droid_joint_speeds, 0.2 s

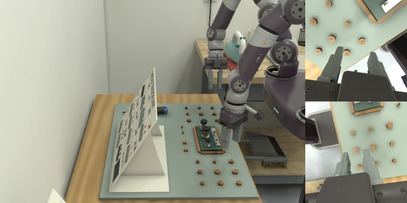R joints 20 27 -8 141 -142 -33 36, 325 -205 152, 0 36 -93, 100 -1 0, 27. L joints -5 -3 47 113 0 22 -46, 327 166 110, 1 0 -100, -77 -63 -1, 50. Torso joints 720. Base. Camera 604 1219 781, -1 -90 -44, -100 1 0

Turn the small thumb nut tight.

[0.00, 0.00, 0.00, 0.00, 0.00, 0.00, 0.00, 0.71, 0.31, -0.22, -0.01, 0.24, 0.02, -0.03, 1.51, 0.47, 0.000, 0.000, 0.000, 0.00]
